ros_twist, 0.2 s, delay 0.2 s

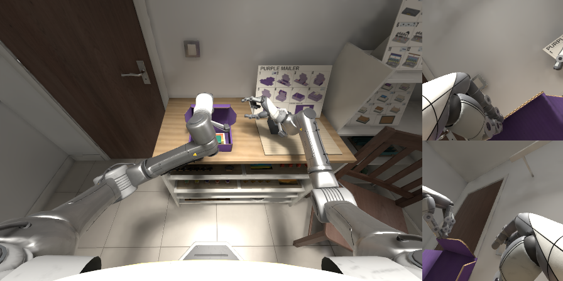R 718 -166 1011, 34 86 -38, 32 27 91, 41, tips 12 11 134, 16 90 136, 6 47 80, -11 44 71. L 681 13 1044, 64 -1 -76, -76 1 -64, 0, tips 17 -44 134, 25 -54 136, 7 -55 135, -11 -53 131. Base. Head 0 50. Camera 133 -2 1471, 64 0 -77, 0 -100 0

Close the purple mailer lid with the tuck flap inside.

right_twist: {linear: {x: 0.001, y: 0.002, z: 0.000}, angular: {x: 0.00, y: 0.00, z: 0.00}}
right_gripper: {position: 0.041}
right_thumb: {thumb_x: 0.000, thumb_y: 0.000, thumb_z: 0.000}
right_index: {index_x: 0.000, index_y: 0.000, index_z: 0.000}
right_middle: {middle_x: 0.000, middle_y: 0.000, middle_z: 0.000}
right_ring: {ring_x: 0.000, ring_y: 0.000, ring_z: 0.000}
left_twist: {linear: {x: 0.002, y: 0.091, z: 0.037}, angular: {x: 0.11, y: 0.53, z: -0.39}}
left_gripper: {position: 0.007}
left_thumb: {thumb_x: 0.000, thumb_y: 0.000, thumb_z: 0.000}
left_index: {index_x: 0.000, index_y: -0.022, index_z: 0.005}
left_middle: {middle_x: 0.000, middle_y: -0.006, middle_z: 0.000}
left_ring: {ring_x: 0.000, ring_y: -0.006, ring_z: 0.000}
cmd_vel: {linear: {x: 0.000, y: 0.000}, angular: {z: 0.00}}
head: {pan: 0.00, tilt: 0.00}
